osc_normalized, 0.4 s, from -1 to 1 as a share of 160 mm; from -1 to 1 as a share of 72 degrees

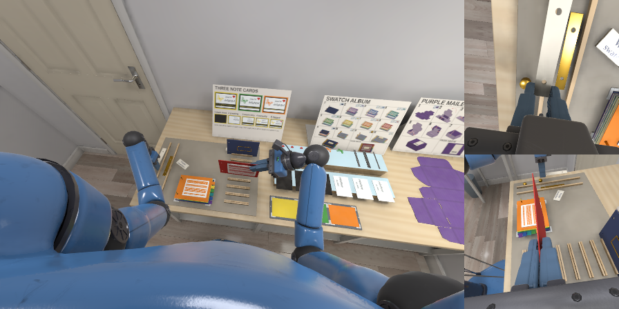R 430 -5 253, -2 82 -58, 100 6 5, 5. L 437 486 68, 1 0 -100, 0 -100 0, 21. Base. Head 11 57. Camera 99 14 843, 53 11 -84, 20 -98 0

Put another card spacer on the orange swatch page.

[0.000, 0.000, 0.000, 0.000, 0.000, 0.000, 0.99, -0.348, -0.436, 0.044, 0.000, -0.001, 0.023, 1.00, 0.000, 0.000, 0.000, 0.000, 0.000]
